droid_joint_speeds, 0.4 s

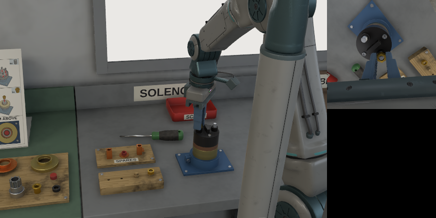R joints -29 18 -12 111 4 52 133, 484 145 138, 0 0 -100, -88 47 0, 17. Torso joints 496. Base. Camera -546 326 730, 88 -7 -47, -6 -100 3

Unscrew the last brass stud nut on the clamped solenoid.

[0.03, 0.00, 0.04, 0.00, -0.02, 0.00, -0.20, 1.00, 0.000, 0.000, 0.000, 0.000]
